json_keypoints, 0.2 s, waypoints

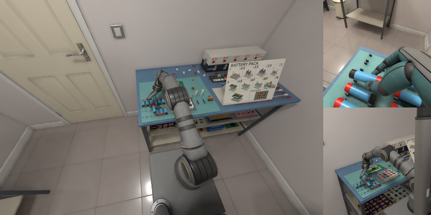R 472 119 58, -56 -12 -82, 1 99 -16, 6, tips 13 26 105, 13 52 105, 5 37 57. Base. Camera 14 146 651, 60 -11 -80, -18 -98 0
{"arm": {"points": [539.7, 133.5, 156.5, 471.8, 105.8, 60.6, 472.1, 131.7, 56.4], "thumb": [12.6, 25.6, 104.8], "index": [13.1, 52.0, 105.4], "middle": [5.5, 36.9, 56.7]}, "base": [0.0, 0.0, 0.000]}

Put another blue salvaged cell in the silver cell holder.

{"arm": {"points": [514.9, 94.5, 205.3, 473.9, 70.1, 94.8, 474.4, 89.9, 92.0], "thumb": [12.9, 32.2, 102.8], "index": [14.1, 45.0, 103.4], "middle": [5.5, 36.9, 55.7]}, "base": [0.1, 0.0, 0.000]}
